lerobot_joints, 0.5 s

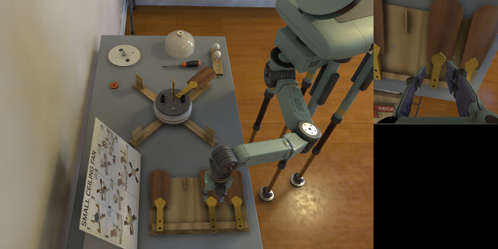R joints -76 94 77 77 90 100 99, 711 366 876, 5 2 -100, -98 20 -5, 45. Torso joints 585. Base. Camera 1072 823 2042, -27 -54 -79, -92 39 5
{"j1.pos": -75.9, "j2.pos": 94.3, "j3.pos": 77.5, "j4.pos": 77.3, "j5.pos": 89.5, "j6.pos": 100.1, "j7.pos": 99.4, "grip.pos": 38, "t1.pos": 585.3, "forward.pos": 0.0, "left.pos": 0.0, "turn_left.pos": 0.0}

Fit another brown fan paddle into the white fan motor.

{"j1.pos": -71.2, "j2.pos": 94.8, "j3.pos": 79.6, "j4.pos": 64.7, "j5.pos": 90.1, "j6.pos": 101.1, "j7.pos": 116.5, "grip.pos": 38, "t1.pos": 585.3, "forward.pos": 0.0, "left.pos": 0.0, "turn_left.pos": 0.0}
